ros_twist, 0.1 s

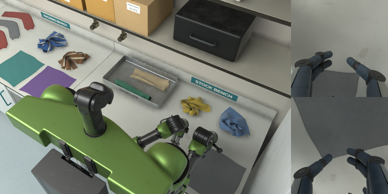R 502 -249 92, 0 0 -100, -97 26 0, 32, tips 0 -25 146, 12 24 147, -12 24 147. L 495 -95 89, -1 0 -100, 100 -5 -1, 32, tips 0 25 146, 12 -24 147, -12 -24 147. Base. Camera -280 -395 1437, 53 35 -77, 54 -84 -1

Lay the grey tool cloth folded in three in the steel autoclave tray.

right_twist: {linear: {x: 0.000, y: 0.000, z: 0.000}, angular: {x: 0.00, y: 0.00, z: 0.00}}
right_gripper: {position: 0.032}
right_thumb: {thumb_x: 0.000, thumb_y: 0.000, thumb_z: 0.000}
right_index: {index_x: 0.000, index_y: 0.000, index_z: 0.000}
right_middle: {middle_x: 0.000, middle_y: 0.000, middle_z: 0.000}
left_twist: {linear: {x: 0.000, y: 0.000, z: 0.000}, angular: {x: 0.00, y: 0.00, z: 0.00}}
left_gripper: {position: 0.032}
left_thumb: {thumb_x: 0.000, thumb_y: 0.000, thumb_z: 0.000}
left_index: {index_x: 0.000, index_y: 0.000, index_z: 0.000}
left_middle: {middle_x: 0.000, middle_y: 0.000, middle_z: 0.000}
cmd_vel: {linear: {x: 0.000, y: -0.223}, angular: {z: 0.01}}
